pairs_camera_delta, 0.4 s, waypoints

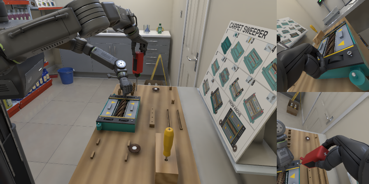R 0 -186 916, -2 90 43, 73 -28 63, 35, tips 11 14 104, 20 62 105, 6 63 105, -9 36 47, -18 35 43. L -77 31 1042, 10 99 13, -32 -9 94, 0, tips 14 -35 89, 16 -44 91, 6 -36 59, -9 -34 52, -18 -33 47. Base. Camera 548, 1 -90 -44

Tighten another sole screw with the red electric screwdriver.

R: position x=+1 y=+20 z=+26 rotation rx=+0.0 ry=+3.6 rz=+1.0 grip=-15 thumb thumb_x=+5 thumb_y=+43 thumb_z=-19 index index_x=-3 index_y=-22 index_z=-7 middle middle_x=-2 middle_y=-24 middle_z=-11 ring ring_x=+0 ring_y=+0 ring_z=+0 little little_x=+0 little_y=+0 little_z=+0 | L: position x=+0 y=+4 z=+2 rotation rx=-0.3 ry=+0.0 rz=+0.0 grip=+1 thumb thumb_x=+0 thumb_y=+1 thumb_z=+0 index index_x=+0 index_y=+2 index_z=-1 ring ring_x=+0 ring_y=+0 ring_z=+0 little little_x=+0 little_y=+0 little_z=+0 | base forward=+0 left=+0 turn_left=+0.0
